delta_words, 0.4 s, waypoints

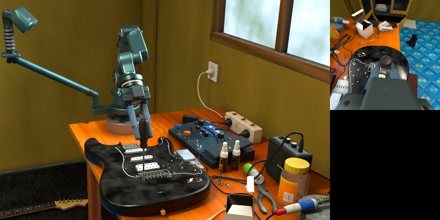R -46 467 1089, 26 76 -59, -92 1 -39, 26. Camera 1359, 1 34 94, 100 -3 0

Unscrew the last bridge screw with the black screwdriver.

R down 5 away 1 ccw 30 tipleft 1 close 26
